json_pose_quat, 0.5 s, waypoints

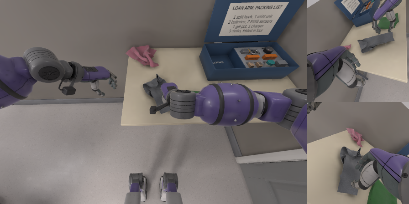R 432 -53 829, 11 1 -99, 99 9 11, 35, tips 15 22 124, 21 72 125, 4 72 125, -12 73 122. L 451 195 883, 0 0 -100, -71 70 0, 41, tips 15 -19 124, 21 -75 126, 4 -75 125, -12 -75 122. Base. Head 0 60. Camera 155 0 1289, 50 0 -87, 0 -100 0
{"right": {"position": [0.432, -0.053, 0.829], "rotation": [0.038, 0.672, 0.738, 0.041], "gripper": 0.035, "thumb": [0.015, 0.022, 0.124], "index": [0.021, 0.072, 0.125], "middle": [0.004, 0.072, 0.125], "ring": [-0.012, 0.073, 0.122]}, "left": {"position": [0.451, 0.195, 0.883], "rotation": [0.001, 0.384, -0.923, 0.002], "gripper": 0.041, "thumb": [0.015, -0.019, 0.124], "index": [0.021, -0.075, 0.126], "middle": [0.004, -0.075, 0.125], "ring": [-0.012, -0.075, 0.122]}, "base": [0.000, 0.000, 0.000], "head": [-0.001, 1.049]}

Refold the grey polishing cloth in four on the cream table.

{"right": {"position": [0.427, -0.045, 0.782], "rotation": [0.049, 0.706, 0.705, 0.049], "gripper": 0.036, "thumb": [0.015, 0.021, 0.124]}, "left": {"thumb": [0.015, -0.018, 0.124], "index": [0.021, -0.075, 0.125], "ring": [-0.012, -0.075, 0.121]}}
